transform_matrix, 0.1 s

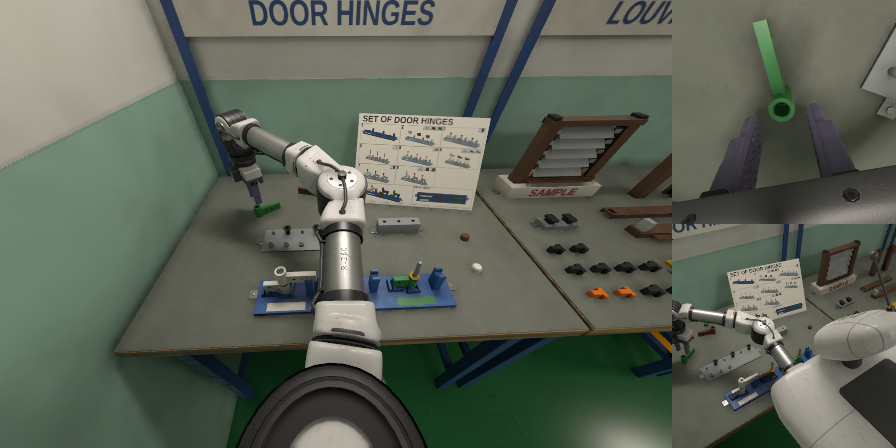R 845 231 82, 0 0 -100, -84 -54 0, 37. Base. Camera 252 -4 518, 72 -3 -69, -4 -100 0
matrix: 0.543 -0.839 0.002 0.845 -0.839 -0.543 -0.001 0.231 0.002 -0.001 -1.000 0.082; gripper: 0.037
base: 0.000 0.000 0.000

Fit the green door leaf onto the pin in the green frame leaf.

matrix: 0.550 -0.835 0.006 0.845 -0.835 -0.550 -0.001 0.231 0.005 -0.004 -1.000 0.082
